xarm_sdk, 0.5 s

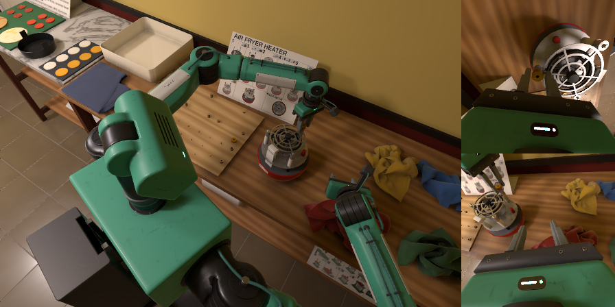R 567 -216 1101, 69 42 -59, 52 -85 0, 52. L 695 33 1047, -1 0 -100, -99 16 1, 31. Base. Camera -10 -323 1887, 40 43 -81, 74 -67 1
right.set_servo_cartesian([567.2, -216.4, 1100.8, -180.0, -53.9, 31.4])
right.set_gripper_position(401)
left.set_servo_cartesian([695.1, 33.4, 1046.7, 179.4, -0.2, -99.4])
left.set_gripper_position(237)
base.move(0.0, 0.0, 0.0)

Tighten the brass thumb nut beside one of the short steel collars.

right.set_servo_cartesian([567.3, -216.3, 1100.8, -180.1, -53.9, 31.5])
left.set_servo_cartesian([695.7, 33.9, 1046.3, 179.4, -0.4, -35.0])
base.move(0.0, 0.2, 0.0)
